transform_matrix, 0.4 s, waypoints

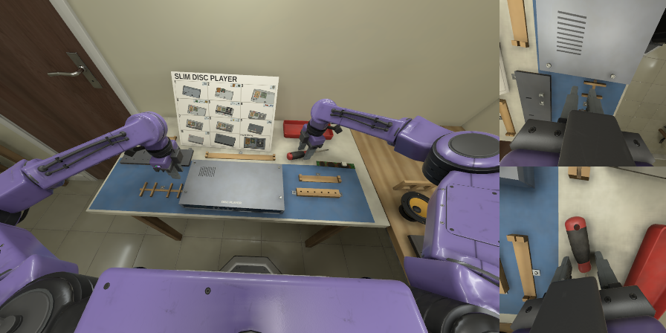R 595 -218 26, -2 5 -100, 96 28 0, 46. L 434 276 84, 0 0 -100, -100 4 0, 20. Base. Head 2 55. Camera 122 3 589, 57 2 -82, 4 -100 0
right matrix: -0.283 0.959 -0.018 0.595 0.958 0.283 0.053 -0.218 0.056 -0.002 -0.998 0.026; gripper: 0.046
left matrix: -0.040 -0.999 -0.002 0.434 -0.999 0.040 -0.002 0.276 0.003 0.002 -1.000 0.084; gripper: 0.020
base: 0.000 0.000 0.000
head: 0.038 0.967

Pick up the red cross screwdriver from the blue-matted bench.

right matrix: -0.283 0.959 -0.014 0.596 0.958 0.283 0.053 -0.218 0.055 0.002 -0.998 0.016
left matrix: -0.040 -0.999 -0.002 0.434 -0.999 0.040 -0.002 0.276 0.002 0.002 -1.000 0.085
